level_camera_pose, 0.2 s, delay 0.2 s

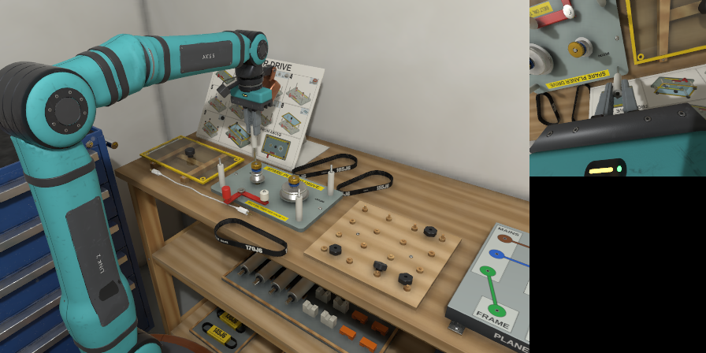R -54 483 1066, 0 100 0, -76 0 64, 15. Camera 612, -2 51 86, 100 5 0
R487621517500600500424500564015

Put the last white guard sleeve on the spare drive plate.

R486626517500600500424500564000
